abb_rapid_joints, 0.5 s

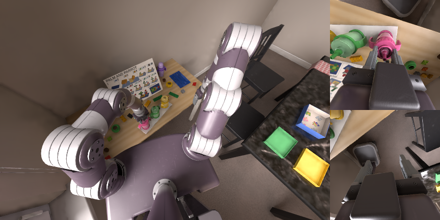R joints 36 37 6 122 0 16 -36, 333 -388 249, 0 0 -100, 0 -100 0, 80. L joints -28 25 72 61 1 23 -129, 375 18 136, -1 0 -100, -40 91 0, 41. Torso joints 830. Base. Camera 2 -23 936, 44 -15 -89, -32 -95 0
T_ROB_R: MoveAbsJ [36.0,36.9,5.5,121.8,0.4,15.6,-36.5], vmax, fine, tool0;
T_ROB_R: g_MoveTo 80.5;
T_ROB_L: MoveAbsJ [-28.1,24.7,71.5,61.0,1.2,22.9,-129.1], vmax, fine, tool0;
T_ROB_L: g_MoveTo 40.9;
Set_torso [829.9];
Set_base [0.0,0.0,0.0];

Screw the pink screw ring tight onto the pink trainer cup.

T_ROB_R: MoveAbsJ [36.0,37.0,5.6,121.7,0.5,15.5,-36.5], vmax, fine, tool0;
T_ROB_L: MoveAbsJ [-28.1,24.6,71.5,61.1,1.1,23.0,-129.1], vmax, fine, tool0;
T_ROB_L: g_MoveTo 52.9;
Set_base [-0.1,0.0,0.0];
